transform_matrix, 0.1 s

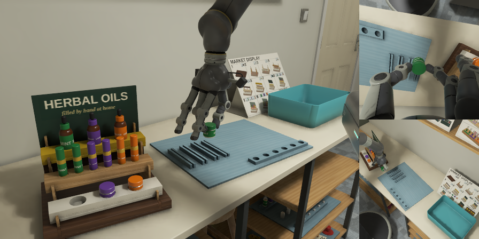R 484 -158 171, 3 4 -100, 43 90 5, 31, tips 0 -29 175, 30 98 175, 0 25 178, -30 98 175. Base. Camera 297 629 475, 32 -89 -34, -94 -34 0
matrix: -0.900 0.434 0.034 0.484 0.435 0.900 0.037 -0.158 -0.014 0.048 -0.999 0.171; gripper: 0.031; thumb: 0.000 -0.029 0.175; index: 0.030 0.098 0.175; middle: 0.000 0.025 0.178; ring: -0.030 0.098 0.175
base: 0.000 0.000 0.000

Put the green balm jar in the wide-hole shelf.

matrix: -0.901 0.432 0.036 0.509 0.433 0.900 0.042 -0.111 -0.014 0.053 -0.998 0.174; gripper: 0.016; thumb: 0.000 -0.017 0.172; index: 0.030 0.097 0.176; middle: 0.000 0.007 0.172; ring: -0.030 0.097 0.176
